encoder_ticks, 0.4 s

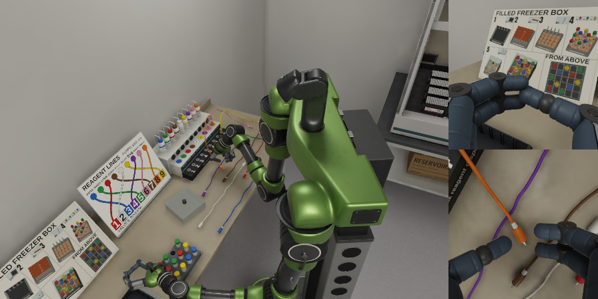R joints 64 2 110 36 -90 107, 324 -594 854, 3 -18 -98, -98 -20 1, 23, tips 0 -20 129, 12 19 131, -12 19 130. L joints -6 2 91 81 -40 6, 689 91 953, 100 -9 -2, -9 -99 -7, 0, tips 0 5 128, 12 -4 131, -12 -4 131. Torso joints 616. Base. Camera 234 731 2121, 4 -75 -67, -100 1 -7
2779,2070,3294,2454,1025,3270,23,0,-20,129,12,19,131,-12,19,130,1984,2069,3081,2975,1594,2112,0,0,5,128,12,-4,131,-12,-4,131,616,0,0,2048

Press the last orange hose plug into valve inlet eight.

2785,2100,3253,2489,952,3208,22,0,-21,129,12,20,131,-12,19,130,1984,2069,3080,2975,1594,2112,0,0,6,128,12,-3,130,-12,-3,130,616,0,0,2048
